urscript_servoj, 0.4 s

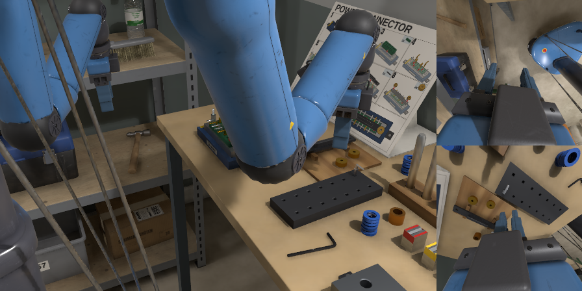R joints -8 18 96 0 -114 75, 530 -149 103, 0 0 -100, -92 -40 0, 14. L joints 34 -9 129 0 -114 -69, 324 383 105, 9 6 -99, -56 -82 -10, 54. Torso joints 780. Base. Camera -201 -511 545, 62 60 -50, 69 -72 -2
servoj([-0.1449, 0.3201, 1.6679, 0.0030, -1.9890, 1.3098]) # right
rq_move(218) # right
servoj([0.6018, -0.1624, 2.2574, 0.0009, -1.9860, -1.2023]) # left
rq_move(109) # left
set_torso([0.780])
set_base([0.000, 0.000, 0.0000])

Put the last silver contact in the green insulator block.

servoj([-0.0250, 0.3187, 1.6174, 0.0290, -1.9226, 1.8892]) # right
